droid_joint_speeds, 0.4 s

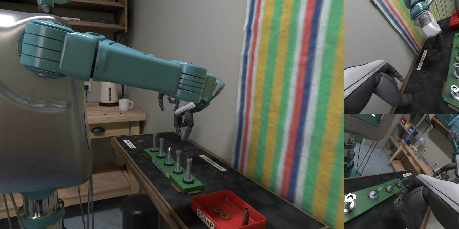R joints 82 7 -87 55 115 -72 -75, 494 22 141, 1 0 -100, -43 90 -1, 3, tips 15 34 124, 16 60 125, 7 44 64. L joints 111 53 -118 106 79 -39 28, 523 219 204, 0 0 -100, -86 51 0, 25, tips 15 -19 124, 15 -74 126, 6 -44 74. Torso joints 380. Base. Camera 37 -815 422, 43 88 -21, 90 -43 4

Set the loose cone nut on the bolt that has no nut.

[0.04, -0.32, -0.10, -0.37, 0.10, -0.73, -1.09, 1.00, 0.000, 0.000, 0.000, 0.000, 0.000, 0.000, 0.000, 0.000, 0.000, 0.00, 0.00, 0.00, 0.00, 0.00, 0.00, 0.00, 0.75, 0.000, 0.000, 0.000, 0.000, 0.000, 0.000, 0.000, 0.000, 0.000, 0.001, 0.000, 0.000, 0.000]
